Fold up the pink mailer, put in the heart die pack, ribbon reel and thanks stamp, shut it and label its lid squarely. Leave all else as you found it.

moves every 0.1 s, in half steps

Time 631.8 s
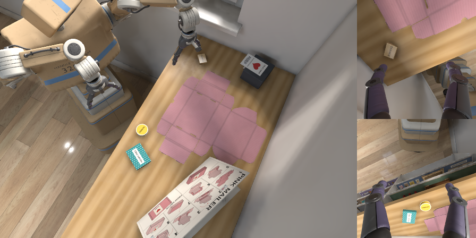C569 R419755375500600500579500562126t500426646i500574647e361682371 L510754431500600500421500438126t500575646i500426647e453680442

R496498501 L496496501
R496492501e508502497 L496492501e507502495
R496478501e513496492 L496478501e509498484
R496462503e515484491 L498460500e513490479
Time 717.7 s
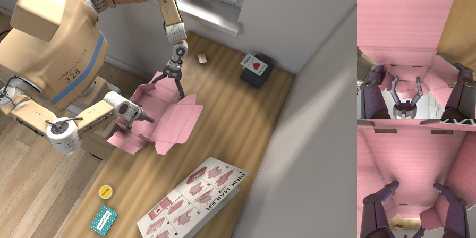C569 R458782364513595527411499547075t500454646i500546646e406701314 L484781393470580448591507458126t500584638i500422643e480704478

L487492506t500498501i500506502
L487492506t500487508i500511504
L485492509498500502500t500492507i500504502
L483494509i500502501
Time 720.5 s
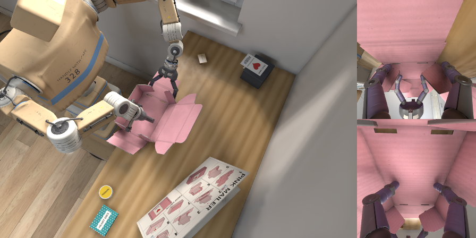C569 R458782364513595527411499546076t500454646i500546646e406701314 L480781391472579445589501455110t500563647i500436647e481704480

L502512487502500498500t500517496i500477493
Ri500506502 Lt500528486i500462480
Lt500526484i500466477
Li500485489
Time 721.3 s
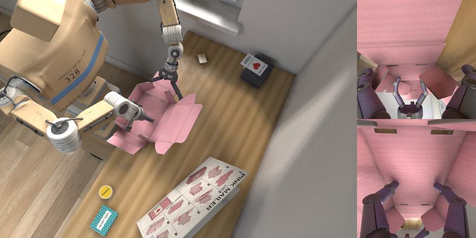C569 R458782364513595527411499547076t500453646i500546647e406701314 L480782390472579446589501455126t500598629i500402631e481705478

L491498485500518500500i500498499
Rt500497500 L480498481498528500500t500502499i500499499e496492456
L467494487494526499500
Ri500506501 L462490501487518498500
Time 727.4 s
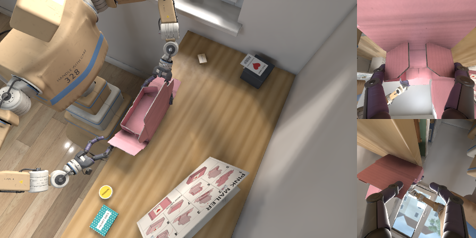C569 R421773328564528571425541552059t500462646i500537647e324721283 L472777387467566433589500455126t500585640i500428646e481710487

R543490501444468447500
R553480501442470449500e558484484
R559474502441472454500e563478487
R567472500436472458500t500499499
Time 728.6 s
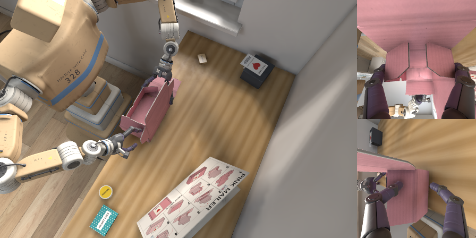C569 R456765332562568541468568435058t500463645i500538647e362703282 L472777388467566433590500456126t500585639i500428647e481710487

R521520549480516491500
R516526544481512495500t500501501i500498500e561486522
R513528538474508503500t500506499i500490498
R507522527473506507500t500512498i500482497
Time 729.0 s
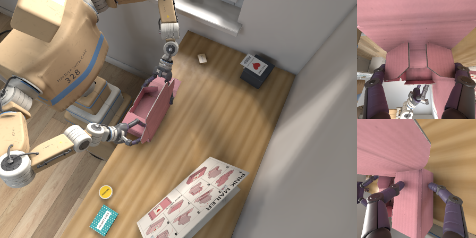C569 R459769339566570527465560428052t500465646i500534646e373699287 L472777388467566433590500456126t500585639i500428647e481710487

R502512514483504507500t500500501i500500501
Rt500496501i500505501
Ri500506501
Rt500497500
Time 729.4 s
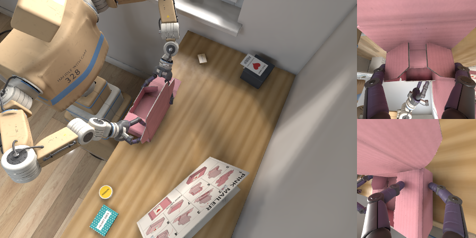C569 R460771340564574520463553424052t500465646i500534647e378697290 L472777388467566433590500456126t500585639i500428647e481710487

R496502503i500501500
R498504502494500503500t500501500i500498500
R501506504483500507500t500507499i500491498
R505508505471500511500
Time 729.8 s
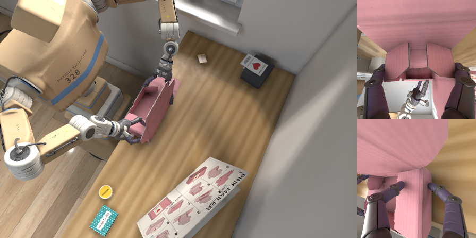C569 R460772341562577515461547420047t500467646i500531646e381695292 L472777388467566433590500456126t500585639i500428647e481710487

R507510503466500512500i500493499
R507512503464502512500
R506514501466502512500
R504518501464502512500
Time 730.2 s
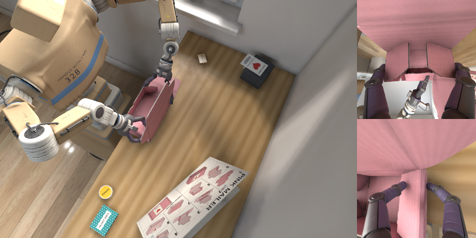C569 R461774340556583495459523412041t500471645i500528645e393688305 L472777388467566433590500456126t500586639i500428647e481710487

R502520500464502512500
R500522498467502510500t500504500i500494499
R499526492474502505500i500494500
R498526488486502498500t500504500 Lt500487506i500521505
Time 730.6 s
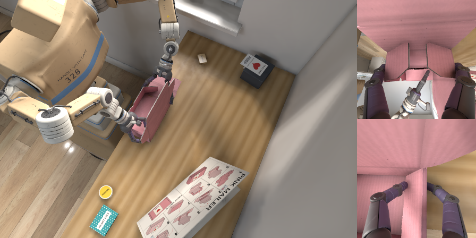C569 R462779339552583478457502410034t500474645i500524645e403687318 L472777388467566433590500456126t500586639i500428647e481710487

R496516487501502492500t500505500i500494500
R494504487512502490500t500506500i500493499
R492500489516500489500t500507499i500492498
R495498493515500491500t500509498i500491498
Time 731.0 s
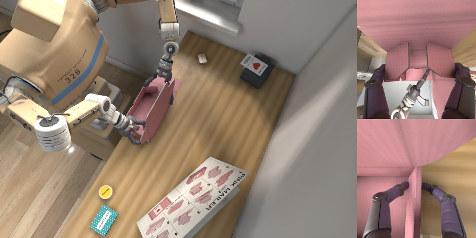C569 R461780337557581483457511410025t500477645i500518645e401690313 L472777388467566433590500455126t500586639i500428647e481710487

R495496495515500493500t500510498i500491498e476506466
R495494497515500493500t500510497i500491497
R495494497515500491500t500510497i500489496
R496496499513500494500t500508498i500490497
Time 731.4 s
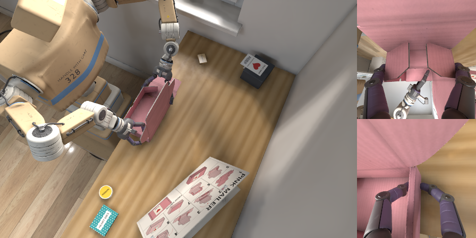C569 R461780337561579491458523412012t500484644i500513643e396691306 L472777388466566433589500455126t500586639i500428647e481710487

hold
R498496502504500497500i500491498
Rt500507498i500488496
Rt500509497i500484494
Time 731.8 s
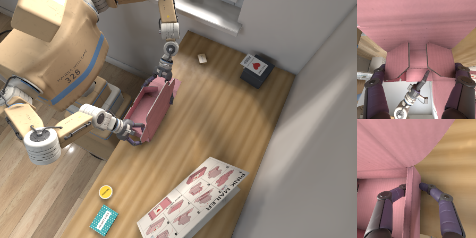C569 R461780336562578493458525413007t500488644i500512644e394692304 L472777388467566433590500455126t500586639i500428647e481710487

Rt500510496i500482493
Rt500511495i500480491
R494498499t500512495i500479490 L493498495
R486498488i500478489 L485498482500502500500
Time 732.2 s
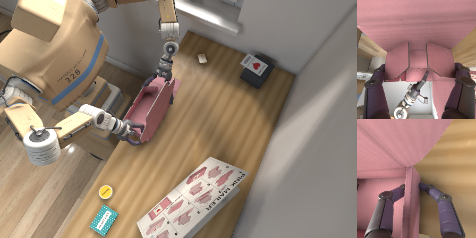C569 R460780336562578493458525413004t500489644i500510644e394692303 L472777387466566433589500455126t500586639i500428647e481710487

R478496479500502500500t500514494i500477489 L477500472500504500500
R473496474t500515493i500476488 L474498468
R473496474502502500500i500474486 L474498468
R473496472t500516492i500473485 L472498466500504500500
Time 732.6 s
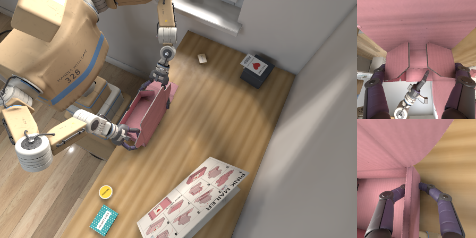C569 R455780330562578492457526413004t500490644i500510644e388692298 L467777381466566433589500454126t500586639i500428647e481710482

R473496474500502500500 L474498468
R473496474500502500500 L474500468
R478496479500502500500 L477498474498502500500e499500470
R486498490 L485498484
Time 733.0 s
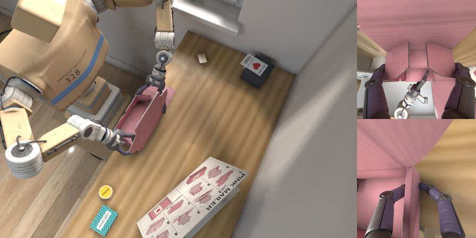C569 R451780324562578491456525414004t500490644i500510644e382693293 L464777376465566434588500453126t500586639i500428647e481710476

R494498499
L496498499500502500500
hold
hold
L498498498t500492504i500512504
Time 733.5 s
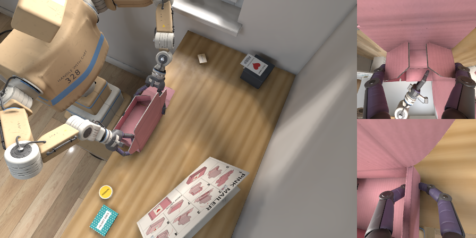C569 R451780324562578491456525414004t500490644i500510644e381693293 L463777376465566434588500453126t500586639i500428647e481710475

L499498496t500499501i500502501
L501498496t500502499i500499500
L504496501t500501499
L513484528506498497500t500502498i500499500
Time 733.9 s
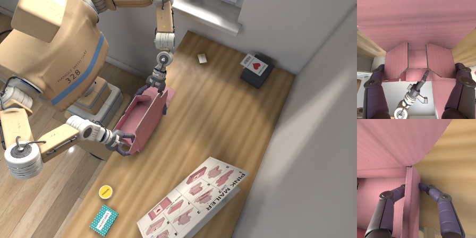C569 R451780324562578491456525414004t500490644i500510644e381693293 L464777375464566434588500452126t500588638i500425646e481710475

L518470554509496494500t500499500i500502501
Rt500511494i500481491 L511462551509496494500t500505496i500490494
Rt500505498i500490497 L498462533508500497500t500495504i500495497
L491462516508502497500t500493505
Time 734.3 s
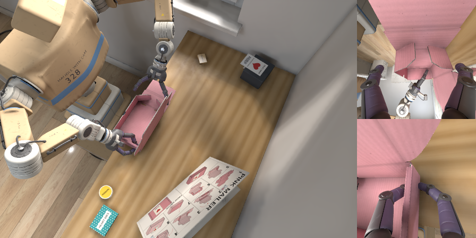C569 R451780325562578491456525414005t500488645i500510645e381693293 L466770385468571438589500454126t500587638i500420643e480704482

L487464508508500497500t500494504i500503502
Rt500508497i500489496 L486468500506500497500t500493504
L484472493504500497500t500489505i500509503
L483474483504500497500t500490505i500504503
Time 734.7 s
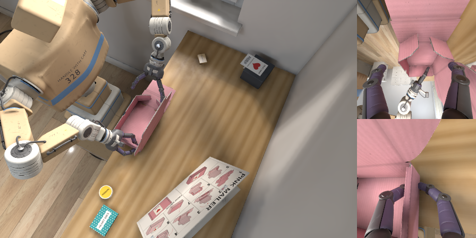C569 R451780325562578491456525414005t500488645i500510645e381693293 L464764384469574440589500454126t500575645i500426645e479698482

L483480475504500497500t500492503i500508502
L484484464t500494501i500507501
L484486456502500500500t500494500i500511500
L483490452504500499500t500492499i500504499e492484445
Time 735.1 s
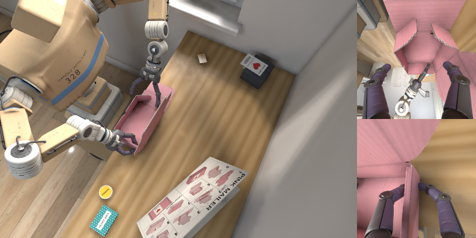C569 R451780325562578491456525414005t500488645i500509645e381693293 L461761376470576442589500454114t500566646i500436647e478696474

L483492452502498498500t500491499i500508499
L484496454500494498500t500492500i500504500
L486498456500492500500t500493500i500510500
L488502455500490500500t500494500i500506500
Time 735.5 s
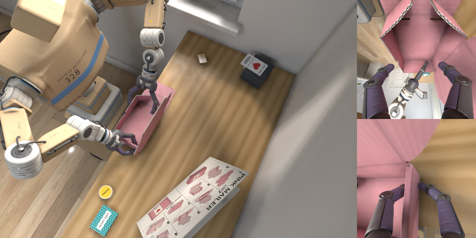C569 R451780324562578491456525414005t500488645i500509645e381693293 L458761366473577442591500458095t500556646i500444647e477694463

L490504455498488500500t500494500i500510500
L492506455498484500500t500494500i500505500
L494508454498482500500t500494500i500510500
L494508454498482498500t500493500i500505500
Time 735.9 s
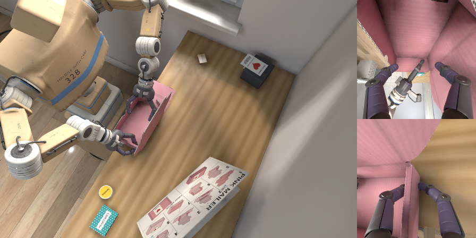C569 R451780324562578492456525414005t500488645i500509645e381693293 L457763357478576439594501466081t500549646i500451646e475696455

L494508456498484498500t500493500i500505500
Rt500509496i500488495 L494504475498490500500t500504500i500502500
L497500492t500499500i500512499
Lt500499500i500503500
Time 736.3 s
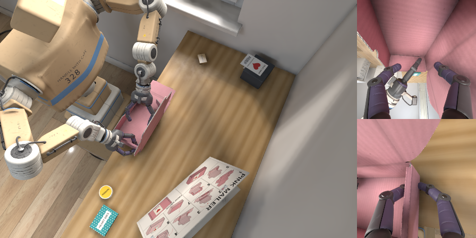C569 R451780324562578492456525414005t500488645i500509645e381693293 L457764351483576437596500474068t500546646i500461646e473698449

Lt500496500
Li500501500
Lt500497500i500499500
L499496504t500498500
L499496506
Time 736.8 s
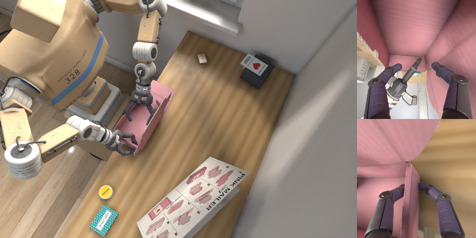C569 R451780324562578492456525414005t500488645i500509645e381693293 L457764351483576437596500474065t500542646i500460646e473698450

hold
L499498504
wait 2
L485528484500494500500t500498500i500504500
L473558464500488500500t500491499i500513499
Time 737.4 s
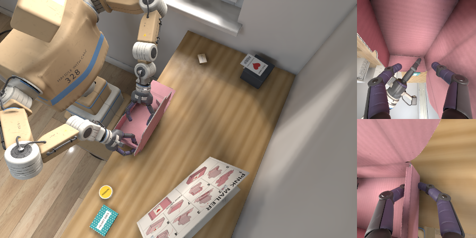C569 R451780325562578491456525414005t500488645i500509645e381693293 L456766350483576437597500475065t500541646i500460646e473699449

L466570455500484500500t500495500i500505500
L466562457498486498500t500495500i500503500e476544443
Re499510496 L470546459496488499500t500496500i500505500e476536454
L475528462494490501500t500500501i500500501e479530463
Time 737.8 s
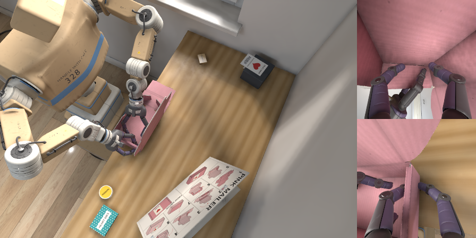C569 R451780324562578491456525414005t500488645i500509645e381694293 L450780340490575435599500484049t500534646i500468646e469708437

L481514473494492501500t500500501
L487504482t500501500i500498500
L495504493
L496510499
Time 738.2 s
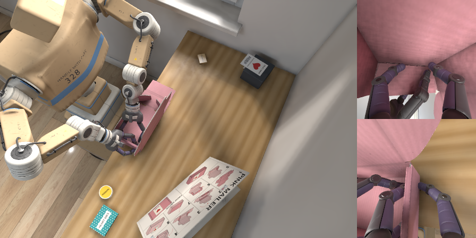C569 R451780324562578492456525414005t500488645i500509645e381694293 L447782335492574433599500488050t500534646i500467647e466711433

L498508502
Lt500499500
hold
Li500499501
Rt500507497i500491496
R498492500t500502499i500497499
R496488499502502502500t500499500i500501500
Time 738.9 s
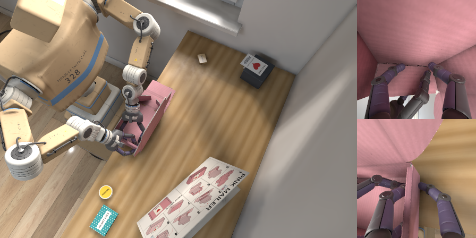C569 R451780324562578492456525414006t500488645i500510645e381694292 L447783335492573432599500488050t500534646i500467646e466711433

R493468505511518516500t500497500i500503500
R488448514520534531500t500500499i500501500 Lt500499500
R487440519527546538500t500499499i500502500 L499504504i500499501
R484448515531552535500t500495500i500506500
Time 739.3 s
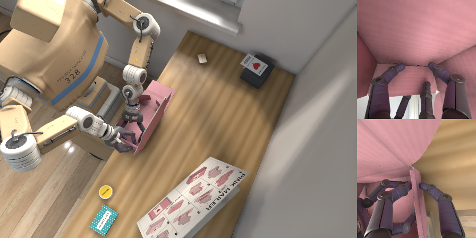C569 R449772326546588491436526428011t500486645i500513646e383685298 L447783335491573432599500488050t500534646i500467647e466712433

R482454513536554532500t500484501i500519500
R480460512538556530500t500494501i500511500
R481466509537560526500t500488500i500515500 Li500498501
R485474509535560524500t500494500i500505500 Lt500498500
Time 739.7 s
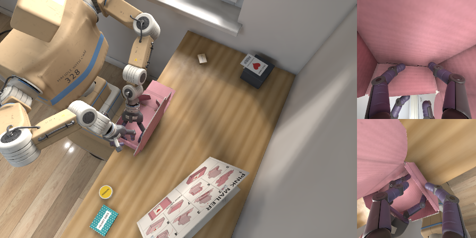C569 R444764328525597501409524466037t500474646i500528646e383681300 L447783335491573432599500488050t500534646i500467647e466712433

R487480508532564523500t500490500i500507500e504502501
R489488506528568521500i500505500
R491496506524570518500t500495500
R491502506522570519500t500497500i500503500
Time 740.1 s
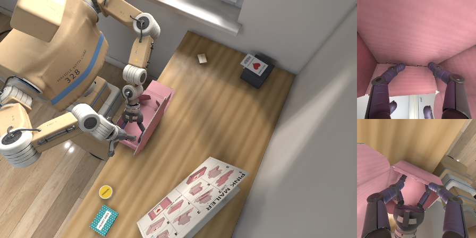C569 R442762329513598513402511517054t500464646i500535646e383683299 L447783335491573432599500488050t500533646i500467647e466712433

R493510505515556516500
R495520505510540510500 Li500498500
R499522504505520505500 Lt500499500
R498520502
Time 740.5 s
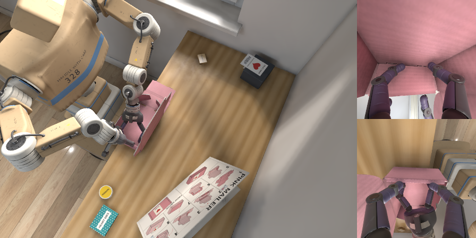C569 R441766330510598518412500547057t500463646i500536646e384687298 L447783335492573432599500488050t500533646i500467646e466712433

R498522502i500501501
R498528502500500500500
R498528500
Ri500501503 L501502506
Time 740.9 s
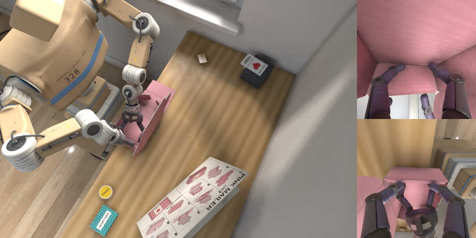C569 R441766330511598519412500547058t500463645i500537645e384688297 L447783335492573432599500488050t500534646i500468646e466712433

R498530500t500499501 L510492523i500497501
R496532501t500499502 L517482538
Ri500500504 L513482528
Rt500498502 L506492511t500501500i500501500
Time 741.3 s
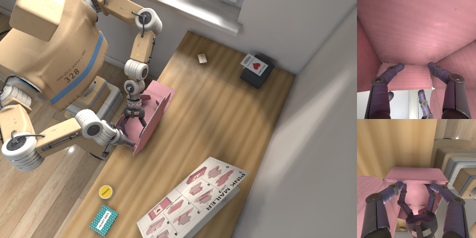C569 R441766330511598519412500547057t500463645i500537645e384688297 L449781340492573432599500488051t500533646i500465647e469710438

R500498500500500500500 L495502493
Rt500497502
Rt500498501 Li500501500
Rt500500499
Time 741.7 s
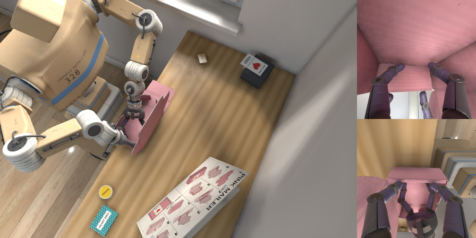C569 R442765330510598520412499548061t500461647i500538648e384687298 L449781339491574433599500488051t500534646i500466647e469710437

R497504505t500501499
R499502504t500501499
R498500502 L500498502
R498498502i500501500
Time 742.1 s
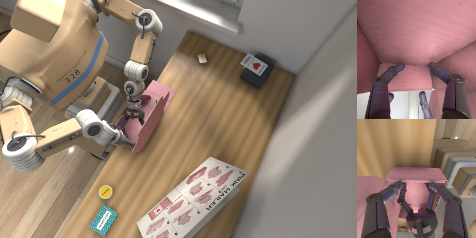C569 R442765330510598520412499548059t500462646i500537648e384687298 L449781339492573433599500488051t500534646i500466647e469710437

Rt500501500
R498504502i500500499
R499512504
R497518505
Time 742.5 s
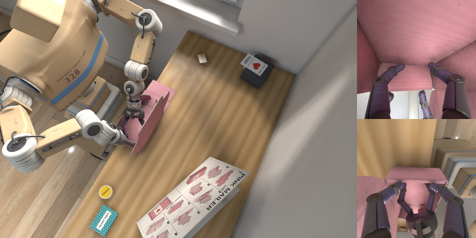C569 R442766330510598519412500548058t500462646i500537646e384688297 L449781339492573433599500488051t500534646i500466647e469710437

R496524503498498498500
R496532503
R498538502496498501500
R498540502i500501503
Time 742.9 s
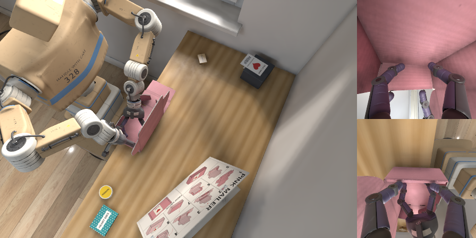C569 R442766330511598518412501548059t500462645i500537644e384688297 L449781339492573433599500488051t500534646i500466647e469710437

hold
R500498500500500500500t500500501i500501504
Rt500499501
Ri500502503
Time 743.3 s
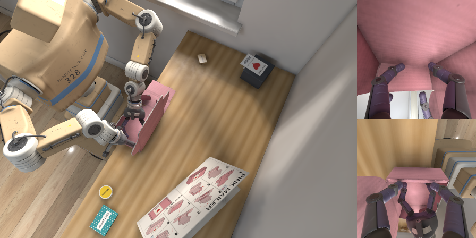C569 R442766330511598519412500548060t500462646i500539647e384688298 L449782339491574433599500488051t500534646i500466647e469710437

hold
R497504505
R498504502i500501501
R498500502
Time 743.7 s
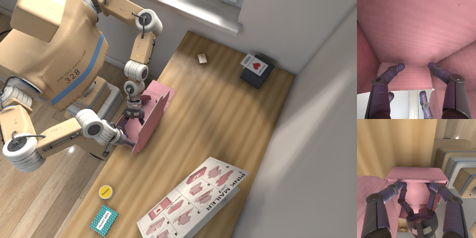C569 R442766330511598519412500548059t500462646i500537648e384688297 L449781339492573433599500488051t500534646i500466647e469710437

hold
R498498502i500501500
Rt500501500 L499492508500502500500
R497490505498498498500 L509468529502516500500
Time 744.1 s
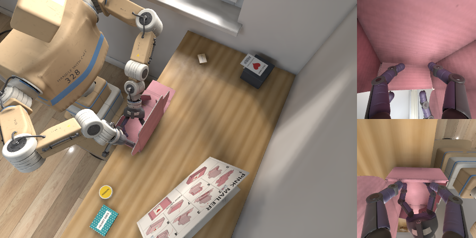C569 R442766330511598518412501548059t500462646i500538648e384688297 L449780340491574433599500486051t500534646i500466647e469710437

R495482505 L521440551506532499500t500504500i500496500
R495482505i500500499 L528424566506542497500
Ri500499499 L525426571504542499500t500505500i500495500
L528440576502534500500t500506500i500494500
